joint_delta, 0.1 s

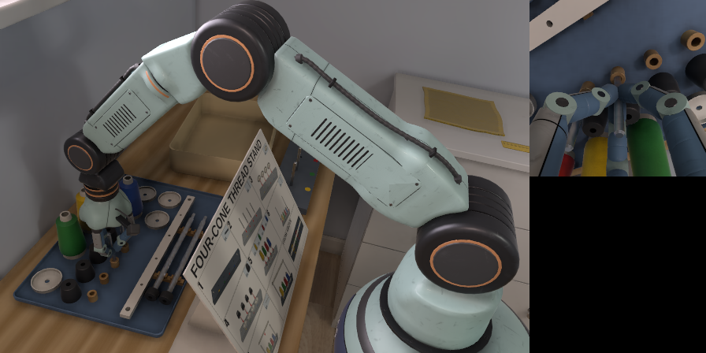R joints 6 51 82 1 42 -40, 574 -65 64, 0 0 -100, 84 55 0, 1, tips 0 -7 146, 7 3 146, -9 5 146. Torso joints 305. Base. Camera 185 462 751, 13 -78 -61, -96 -24 10

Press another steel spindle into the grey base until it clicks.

R500482505500513500517t500519487i475486480m526486480 B500500500
